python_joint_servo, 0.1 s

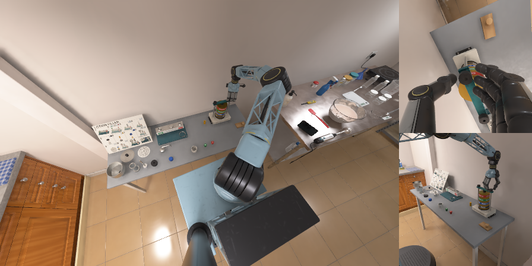R joints 55 80 48 61 -57 61 -159, 777 -476 286, 0 0 -100, -88 48 0, 38, tips 0 -32 176, 30 30 178, 0 30 178, -30 29 178. Torso joints 845. Camera 4 177 1201, 48 -20 -85, -39 -92 0
arm.servo_j([0.965, 1.389, 0.841, 1.063, -0.991, 1.063, -2.772])
arm.gripper.move(0.038)
arm.move_thumb(0.000, -0.032, 0.176)
arm.move_index(0.030, 0.030, 0.178)
arm.move_middle(0.000, 0.030, 0.178)
arm.move_ring(-0.030, 0.029, 0.178)
torso.move(0.845)

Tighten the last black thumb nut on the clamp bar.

arm.servo_j([0.964, 1.388, 0.839, 1.064, -0.991, 1.062, -2.766])
arm.gripper.move(0.036)
arm.move_thumb(0.000, -0.030, 0.176)
arm.move_index(0.030, 0.028, 0.178)
arm.move_middle(0.000, 0.028, 0.178)
arm.move_ring(-0.030, 0.026, 0.178)
